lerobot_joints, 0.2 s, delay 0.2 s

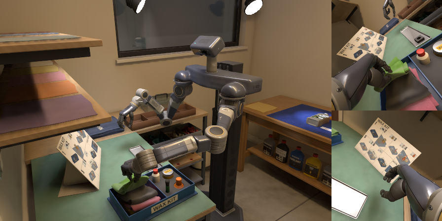R joints 69 35 -48 119 42 -89 7, 465 -297 966, 18 13 -97, 98 1 19, 31, tips 15 24 124, 23 69 125, 6 70 126, -10 41 66, -22 39 59. L joints 27 82 -83 32 128 -82 -87, 627 168 926, 1 -20 -98, -5 98 -20, 0, tips 14 -37 124, 25 -51 125, 2 -51 125, -10 -43 56, -22 -42 51. Torso joints 546. Base. Camera 955 988 1576, -49 -80 -35, -85 53 -3
{"right_j1.pos": 69.1, "right_j2.pos": 35.0, "right_j3.pos": -47.8, "right_j4.pos": 119.5, "right_j5.pos": 42.4, "right_j6.pos": -89.2, "right_j7.pos": 6.6, "right_grip.pos": 32, "right_thumb_x.pos": 14.7, "right_thumb_y.pos": 23.8, "right_thumb_z.pos": 124.4, "right_index_x.pos": 23.2, "right_index_y.pos": 69.2, "right_index_z.pos": 125.5, "right_middle_x.pos": 6.2, "right_middle_y.pos": 69.7, "right_middle_z.pos": 125.5, "right_ring_x.pos": -10.0, "right_ring_y.pos": 40.5, "right_ring_z.pos": 65.7, "right_little_x.pos": -21.7, "right_little_y.pos": 39.5, "right_little_z.pos": 59.5, "left_j1.pos": 27.4, "left_j2.pos": 81.8, "left_j3.pos": -83.0, "left_j4.pos": 32.3, "left_j5.pos": 128.2, "left_j6.pos": -82.2, "left_j7.pos": -87.4, "left_grip.pos": 0, "left_thumb_x.pos": 14.3, "left_thumb_y.pos": -37.0, "left_thumb_z.pos": 123.5, "left_index_x.pos": 25.2, "left_index_y.pos": -51.2, "left_index_z.pos": 125.2, "left_middle_x.pos": 2.0, "left_middle_y.pos": -50.6, "left_middle_z.pos": 124.6, "left_ring_x.pos": -9.8, "left_ring_y.pos": -43.0, "left_ring_z.pos": 55.8, "left_little_x.pos": -21.9, "left_little_y.pos": -41.6, "left_little_z.pos": 51.0, "t1.pos": 546.1, "forward.pos": 0.0, "left.pos": 0.0, "turn_left.pos": 0.0}

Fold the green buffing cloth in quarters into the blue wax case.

{"right_j1.pos": 69.1, "right_j2.pos": 35.0, "right_j3.pos": -47.8, "right_j4.pos": 119.5, "right_j5.pos": 42.4, "right_j6.pos": -89.2, "right_j7.pos": 6.6, "right_grip.pos": 32, "right_thumb_x.pos": 14.5, "right_thumb_y.pos": 23.6, "right_thumb_z.pos": 124.1, "right_index_x.pos": 23.2, "right_index_y.pos": 69.2, "right_index_z.pos": 125.5, "right_middle_x.pos": 6.3, "right_middle_y.pos": 69.8, "right_middle_z.pos": 124.7, "right_ring_x.pos": -10.0, "right_ring_y.pos": 40.6, "right_ring_z.pos": 65.3, "right_little_x.pos": -21.5, "right_little_y.pos": 39.5, "right_little_z.pos": 59.5, "left_j1.pos": 28.5, "left_j2.pos": 81.1, "left_j3.pos": -82.1, "left_j4.pos": 28.8, "left_j5.pos": 127.3, "left_j6.pos": -85.2, "left_j7.pos": -91.0, "left_grip.pos": 0, "left_thumb_x.pos": 18.3, "left_thumb_y.pos": -61.1, "left_thumb_z.pos": 113.6, "left_index_x.pos": 20.5, "left_index_y.pos": -39.9, "left_index_z.pos": 120.3, "left_middle_x.pos": 4.8, "left_middle_y.pos": -39.7, "left_middle_z.pos": 118.6, "left_ring_x.pos": -9.9, "left_ring_y.pos": -42.5, "left_ring_z.pos": 56.0, "left_little_x.pos": -21.3, "left_little_y.pos": -40.8, "left_little_z.pos": 51.8, "t1.pos": 546.1, "forward.pos": 0.0, "left.pos": 0.1, "turn_left.pos": 0.0}
